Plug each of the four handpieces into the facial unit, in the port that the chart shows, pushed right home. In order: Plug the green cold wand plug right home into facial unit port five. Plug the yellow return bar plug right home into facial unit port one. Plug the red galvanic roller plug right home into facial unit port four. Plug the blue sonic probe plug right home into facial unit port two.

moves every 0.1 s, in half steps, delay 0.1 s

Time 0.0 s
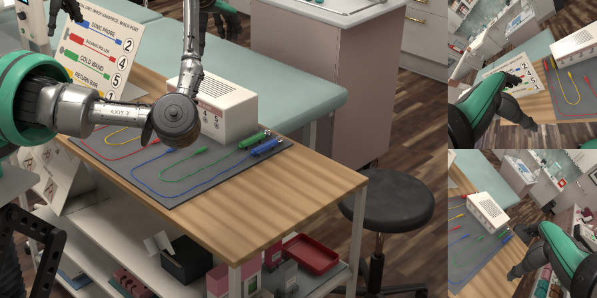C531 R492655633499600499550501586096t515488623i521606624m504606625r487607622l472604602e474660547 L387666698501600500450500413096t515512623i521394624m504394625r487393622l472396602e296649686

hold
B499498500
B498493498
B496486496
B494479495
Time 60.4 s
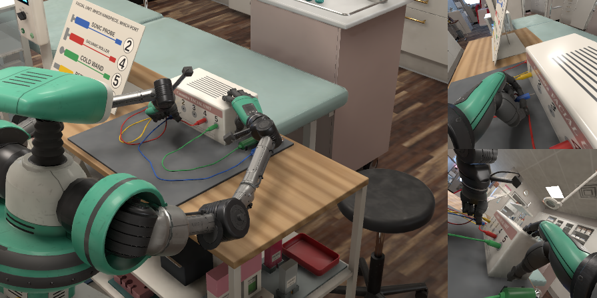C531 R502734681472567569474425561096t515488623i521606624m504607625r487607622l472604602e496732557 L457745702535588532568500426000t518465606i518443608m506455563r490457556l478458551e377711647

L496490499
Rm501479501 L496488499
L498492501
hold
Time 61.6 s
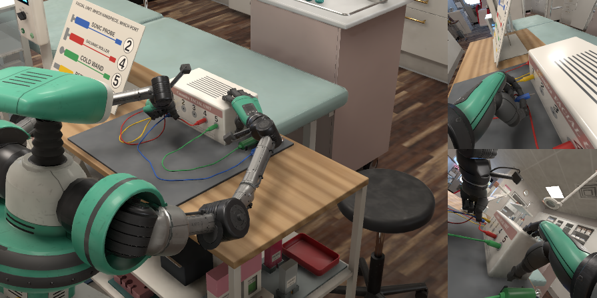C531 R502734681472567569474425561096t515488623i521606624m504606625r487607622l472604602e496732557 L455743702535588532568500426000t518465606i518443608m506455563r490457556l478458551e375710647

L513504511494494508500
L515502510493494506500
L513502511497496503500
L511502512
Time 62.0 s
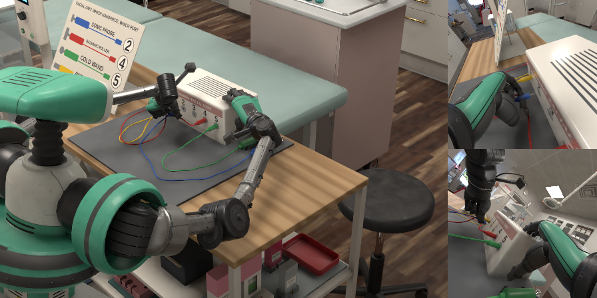C531 R502734681472567569474425561096t515488623i521606624m504606625r487607622l472604602e496732557 L457743703531590531570500429000t518465606i518443608m506455563r490457556l478458551e380709646

L513502509
L511502510
L511502510
L510502508
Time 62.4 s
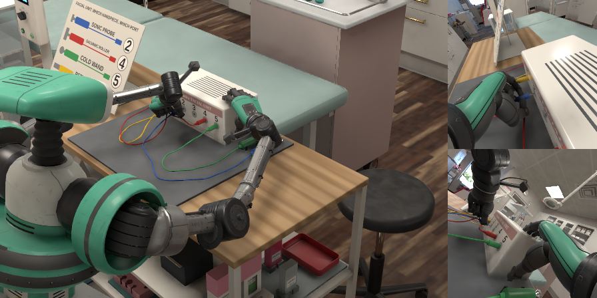C531 R502734681472567569474425561096t515488623i521606624m504606625r487607622l472604602e496732557 L459743705530591530571501429000t517464606i518443608m506455563r490457556l478458551e383709646

Rm502480502
hold
hold
Ri501486504 L504504501
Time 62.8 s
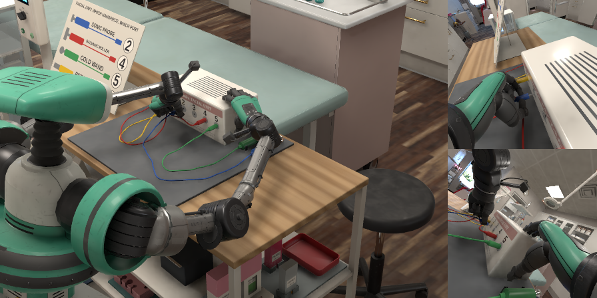C531 R502734681472567569474425562096t515488623i521605624m504606625r487607622l472604602e496731557 L459743705530590531571501429000t516464606i518443608m506455563r490457556l478458551e384709645

L499504496500502500500
L489504488501504498500
L481502482503504497500
L482502486503504495500e461502508
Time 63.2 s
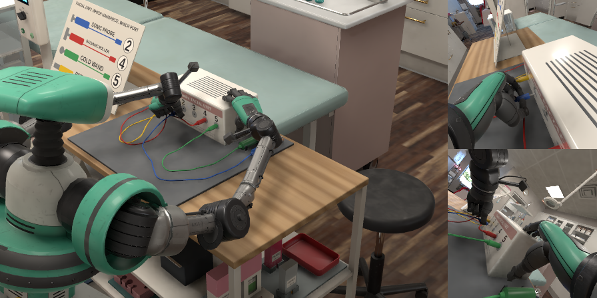C531 R502734681472567569474425561096t515488623i522606624m505607625r487607622l472604602e496732557 L458743703531590531570501428000t517465606i518443608m506455563r490457556l478458551e381710646

L490502492503504495500
L495502497
hold
hold
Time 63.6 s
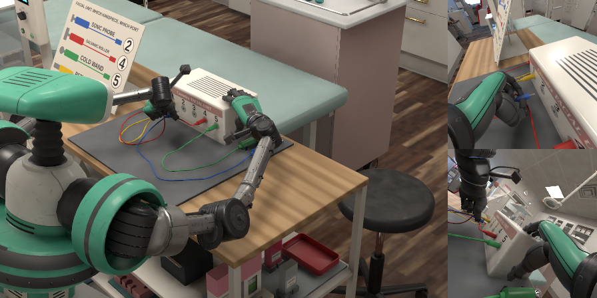C531 R502734681472567569474425561096t515488623i521606624m504607625r487607622l472604602e496732557 L455743701535588532568500427000t517464606i518443608m506455563r490457556l478458551e375710648

Rm501479501
Ri499485503
hold
hold
L509502510497496505500
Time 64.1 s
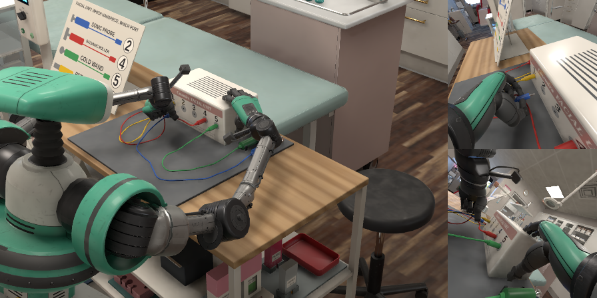C531 R502734681472567569474425561096t515488623i521606624m504606625r487607622l472604602e496732557 L455743701535588532568500427000t517464606i518443608m506455563r490457556l478458551e375710648

Ri500486504 L517502516494492508500
L519502516493492506500
L516502512497496503500
L511500512
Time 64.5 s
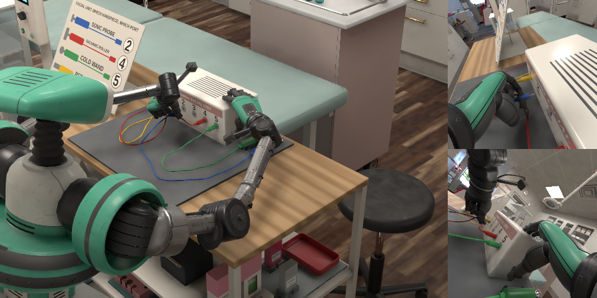C531 R502734681472567569474425561096t515488623i521606624m504606625r487607622l472604602e496732557 L457743703530591530571500430000t517465606i518443608m506455563r490457556l478458551e381709646

L511500512501500502500
L511502510
L510504508
Rm501479502 L508502508
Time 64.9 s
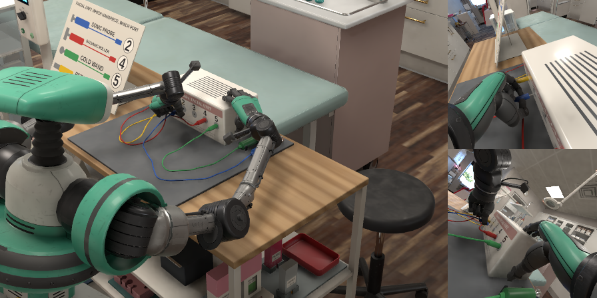C531 R502734681472567569474425561096t515488623i521606624m504606625r487607622l472604602e496732557 L459743705529591531571501430000t517464606i518443608m506455563r490457556l478458551e384708646

L506504507
hold
Ri501485503
Lt503482489i504518488
L508506508t504479486i505521485
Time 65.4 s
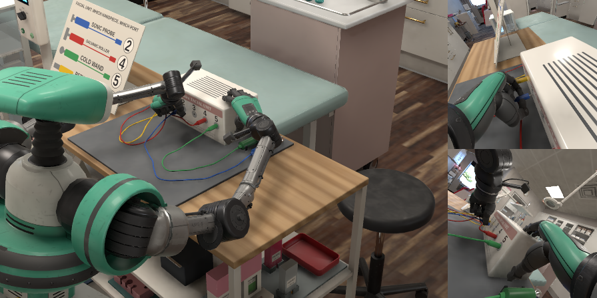C531 R502734681472567569474425561096t515488623i521606624m504606625r487607622l472604602e496732557 L460742705529591531571501430000t517464606i518443608m506455563r490457556l478458551e385708645

L513506511t504478486
L518504512
Rm502479501 L518504512
L518504512
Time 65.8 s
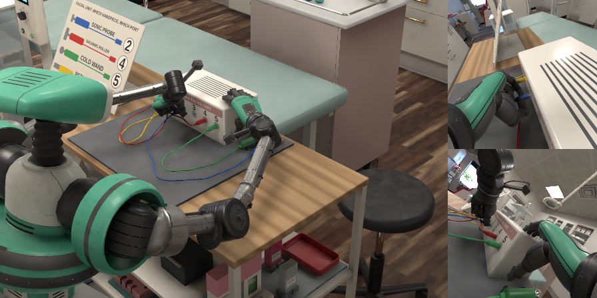C531 R502734681472567569474425561096t515488623i521605624m504606625r487607622l472604602e496732557 L461743706529591531572501430000t516464606i518443608m506455563r490457556l478458551e387708645

L520504511
Rm502480501 L517506508
L516506506
hold
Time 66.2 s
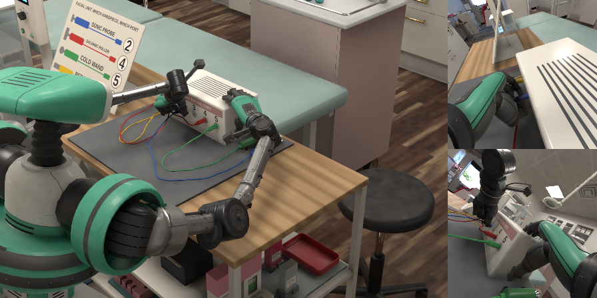C531 R502733681472567569474426562096t515488623i521605624m504606625r487607622l472604602e496732557 L462743707529591531572501430000t516464605i518443608m506455563r490457556l478458551e389708644

hold
L507504504
L501504502
L498504501
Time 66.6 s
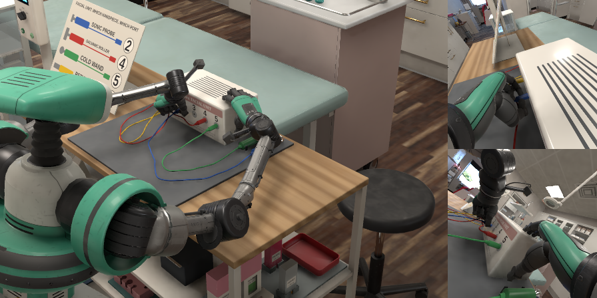C531 R502733681472567569474426562096t515488623i521605624m504606625r487607622l472604602e496732557 L462743707529590531572501430000t516464606i518443608m506455563r490457556l478458551e389708644

L500504500t504479486
Rm502481502 Lt503484491i503515490m500501502r500501502l500501501
L503504503t502496498i501503496m500502507r500501504l501501503
Ri500486504m501481502 Lt501504500i499494499m500500508r500502508l501502507
